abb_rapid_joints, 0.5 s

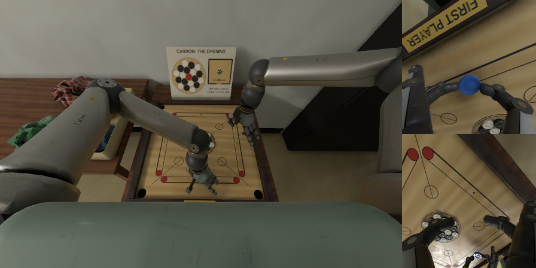R joints 102 35 -116 106 -70 5 -65, 506 -185 129, -1 0 -100, -72 -70 0, 50, tips 0 -34 130, 23 101 131, 0 33 132, -23 98 133. L joints 82 9 -113 120 -69 -19 78, 294 2 25, -3 -5 -100, 51 86 -6, 34, tips 0 27 129, 23 -89 140, 0 -24 131, -23 -77 145. Torso joints 719. Base. Head 0 57. Camera 125 -1 682, 54 0 -84, 0 -100 0
T_ROB_R: MoveAbsJ [102.4,35.4,-115.5,105.7,-69.8,5.0,-65.4], vmax, fine, tool0;
T_ROB_R: g_MoveTo 49.5;
T_ROB_R: Set_thumb [0.0,-34.3,130.1];
T_ROB_R: Set_index [23.0,100.5,131.1];
T_ROB_R: Set_middle [0.0,32.9,132.0];
T_ROB_R: Set_ring [-23.0,97.7,133.4];
T_ROB_L: MoveAbsJ [81.7,9.0,-113.3,120.2,-69.2,-18.9,78.2], vmax, fine, tool0;
T_ROB_L: g_MoveTo 33.5;
T_ROB_L: Set_thumb [0.0,27.3,129.4];
T_ROB_L: Set_index [23.0,-89.0,140.1];
T_ROB_L: Set_middle [0.0,-24.0,130.7];
T_ROB_L: Set_ring [-23.0,-77.2,144.9];
Set_torso [719.4];
Set_base [0.0,0.0,0.0];
Set_head [0.0,57.0];

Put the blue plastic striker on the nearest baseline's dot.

T_ROB_R: g_MoveTo 50.4;
T_ROB_R: Set_thumb [0.0,-34.4,130.1];
T_ROB_R: Set_index [23.0,103.5,128.1];
T_ROB_R: Set_middle [0.0,33.3,132.0];
T_ROB_R: Set_ring [-23.0,102.4,128.7];
T_ROB_L: MoveAbsJ [79.7,9.1,-114.8,118.2,-67.7,-20.8,75.9], vmax, fine, tool0;
T_ROB_L: g_MoveTo 18.4;
T_ROB_L: Set_thumb [0.0,24.6,127.9];
T_ROB_L: Set_index [23.0,-89.7,139.9];
T_ROB_L: Set_middle [0.0,-19.7,129.4];
T_ROB_L: Set_ring [-23.0,-77.2,144.8];
Set_base [0.0,0.1,0.0];
